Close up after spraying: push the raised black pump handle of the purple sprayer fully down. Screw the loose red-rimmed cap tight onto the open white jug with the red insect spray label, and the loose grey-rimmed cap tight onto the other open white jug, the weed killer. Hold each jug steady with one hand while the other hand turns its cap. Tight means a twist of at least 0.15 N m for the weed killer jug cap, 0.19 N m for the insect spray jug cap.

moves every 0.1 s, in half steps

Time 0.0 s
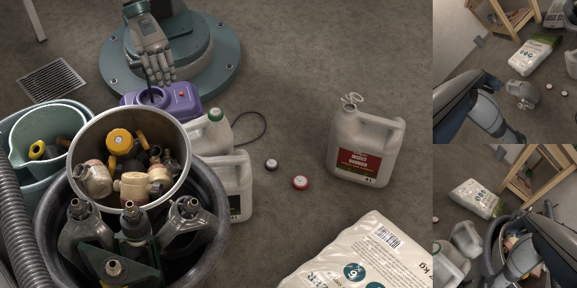C551 R454724499501600500549499413093t515490622i521603619m504605623r487605619l472601598e413609565 L550710572500600500452500587093t515510622i521397619m504395623r487394619l472398598e489598617

Rt500501500i500499500m500499500r500499500l500499500 Lt500499500i500501500m500501500r500501500l500501500
R494508511500504500500t500512500i500489503m500488500r500488500l500492504 L499510488t500488500i500511503m500512500r500512500l500508504
R486518532500510500500i500490503 L497524468500502500500r500512500e520512479
R479530554500516500500t500511500m500489500r500490499 L496540444t500489500m500511500r500511499e529524463
R473540572500522500500t500511500i500492502m500488500r500490499l501495502 L496554425500502500500t500495500i500507502r500503500l500505502e532536448
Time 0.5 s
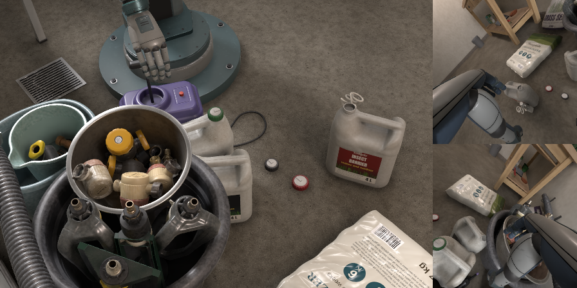C551 R451729507501600500541499409074t515503622i521593622m504592623r488592619l472594602e418608568 L549716563500600500452500588075t515497622i521407622m504408623r488408619l472406602e493600613

R466548579500526500500t500511500i500489501m500488500r500488500l501494502 L494562415500504500500t500496500m500505500r500505500l500505502e529548438
R463550584500526502500t500509500i500488501m500488500r500487500l500494502e558512530 L493564411500504500500t500497500m500504500e530552442
R463550584500526502500t500506500i500489500m500488500r500487500l500495502e537516512 L495562413500504500500t500497500l500499500e527556445
R464552586500526500500t500505500i500490500m500488500r500488500l500496502e519518494 L495562411498504498500t500501500m500501500l500501500e519564445
R465552583500524500500t500505500i500490500m500487500r500488500l500494502e507524478 L495562411498504498500t500493500i500505501m500502500e513568446
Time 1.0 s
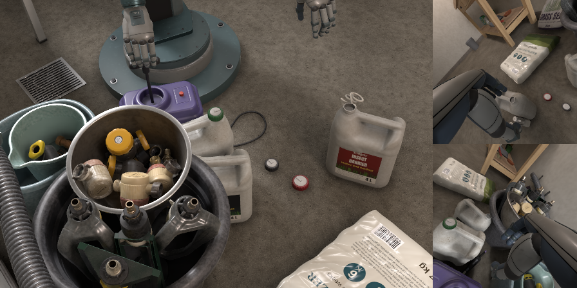C551 R441743530501600499517499401043t515516622i521575623m504572623r488572619l472585606e430611574 L547733539500600500456500590067t515494622i521412623m504412623r488412619l472410604e501615597

R465550583500524502500t500506500i500487500m500487500r500488500l500490502e498530462 L492564410t500500499i500499500m500501500e516572450
R468544577502524502500t500507500i500486499m500492500r500490500l500489502e490534453 L493562411500504500500t500493500i500503501m500502500e521574456
R472540568502520500500t500508499i500492499m500494499r500495500l501489501e492538455 L493562411t500502500i500498500m500499500l501502501e527578463
R479532554500516500500t500511500i500494499m500497500r500497500l501485500e498538464 L494564409498504498500e537582471
R486524538500512500500t500512500m500498500e496532470 L495562411498504498500e547588481
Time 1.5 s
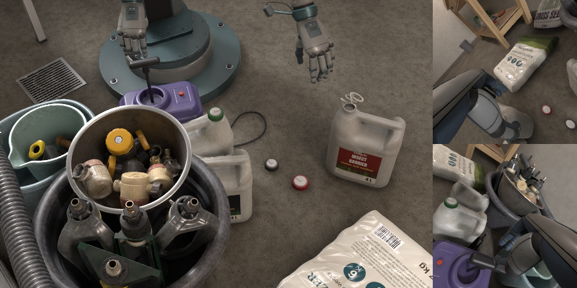C551 R433753548500600499498499400017t515528622i521560622m504560623r488560619l473566608e430621563 L545751515500600501459499591064t515492622i521413623m504413623r488412619l473413605e510635587

R491514524t500508500i500501500l500494500e491520477 L495558419498504500500l499499500e551590491
R496506511t501511496i499495499m500496499l500497500e494508489 L496550427498504500500e549590498
Rt500503500i500499500m500499500l500499500 L500538443e537580502
Rt501509497i500494499m500498499 L501528457e521566502
Rt499497501i500502500m500502500 L502516473e511542504
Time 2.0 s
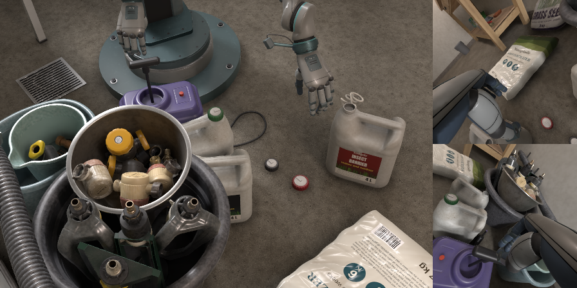C551 R433755550500600500497500400001t516540620i521556621m504557622r488560619l473562608e429623560 L544762500499600500461499592065t515492622i521413623m504412623r488412619l472412605e522657587

Rt499498501
hold
hold
hold
R500504500 L500504500
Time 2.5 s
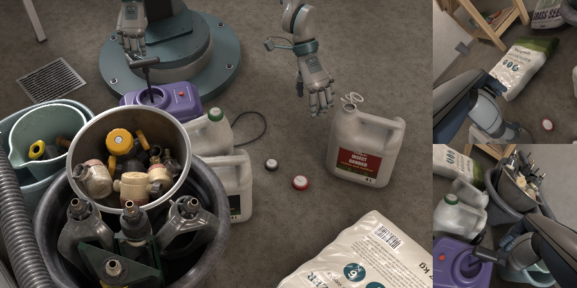C551 R433755550500600500497500400008t515536622i521559622m504559623r488560619l473562608e428623560 L545762499500600500461500592065t515492622i521413623m504412623r488412619l472412605e523659587

R500516500e500516500 L500516500e500516500
R500530500e500530500 L500530500e500530500
R500542500e502542500 L498544500e498542500
R500550500e505552495 L500550500e498550498
R500548500e503548497 L500548500e498548498
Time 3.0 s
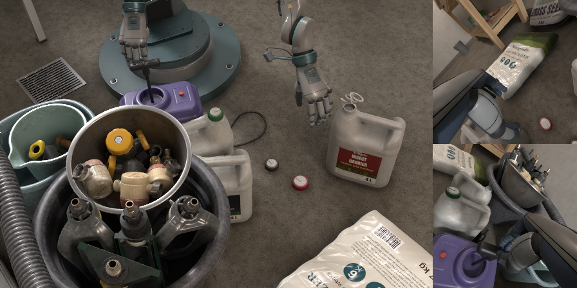C551 R433765550500600500497500400008t515536622i521559622m504559623r488560619l473562608e429632560 L545773499500600500461500592065t515492622i521413623m504412623r488412619l472412605e522668587

R500546500e502546500 L500544500e500546500
R500544500e500544500 L500542500e500542500
R500546500e502546500 L500544500e500544500
R500546500500502502500e502546500 L500542498e500544500
R500546500e502546500 L500542500e500542500
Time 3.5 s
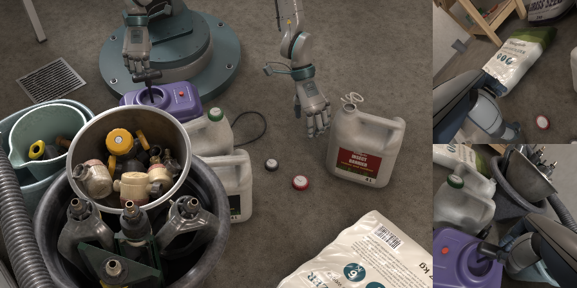C551 R433776550500600500496500400007t515537622i521559622m504559623r488560619l473562608e429644559 L544784499500600500461500592065t515492622i521413623m504412623r488412619l472412605e522680587

R500544500500500500500t501499501e502544500 L502540500e500540500
R500542498e502544500 L500540500e500540500
R500536498e500538502 L500534500e500534500
R500524500e495524505 L500522500e500522502
hold
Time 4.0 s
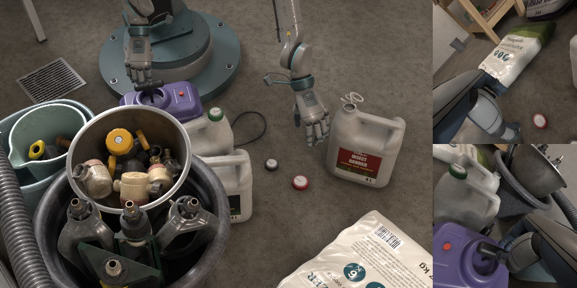C551 R433784550500600500496500400008t515536622i521559622m504559623r488560619l473562608e428653560 L545793499500600500461500592065t515492622i521413623m504412623r488412619l472412605e522689587

hold
R500504500
hold
hold
R500504500
R500508500
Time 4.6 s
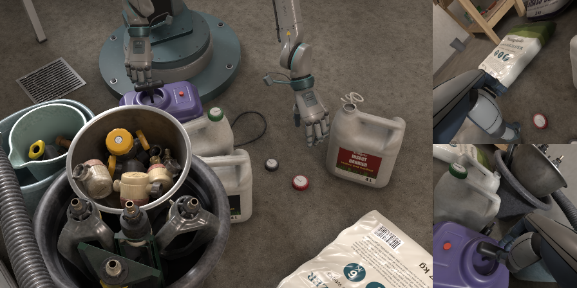C551 R433785550500600500496500400008t515536622i521559622m504559623r488560619l473562608e428654560 L545792499500600500461500592065t515492622i521413623m504412623r488412619l472412605e522689587

R500512500
R500516500
R500516500
R500516500
R500516500t500498500
